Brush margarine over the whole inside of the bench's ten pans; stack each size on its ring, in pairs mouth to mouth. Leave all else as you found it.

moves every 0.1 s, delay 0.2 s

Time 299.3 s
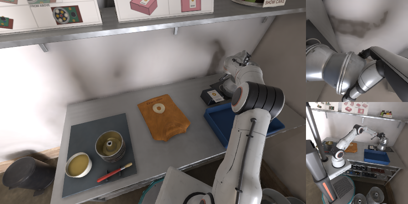C550 R667631437590544504499492600136t525474672i536660672m509655676r486561580l469560572e576571308 E526550

Rt499504502
Ri499501499
Ri499502499
hold
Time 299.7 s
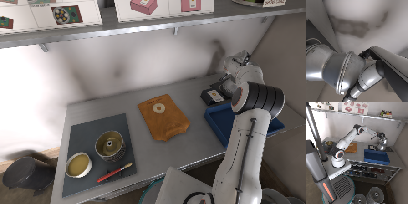C550 R667631437590544504499492600136t522474671i532657674m506654678r486561580l469560572e576571308 E526550

Ri500505498
R499497498i500503499
R497486498i500502499
R493473498
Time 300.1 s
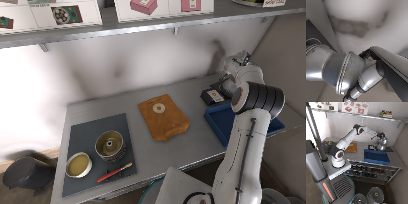C550 R667631437590544504499492600136t522475672i531657674m506654678r486561580l469560572e576571308 E526550

R484467498
R478472497
R484483498
R495494498
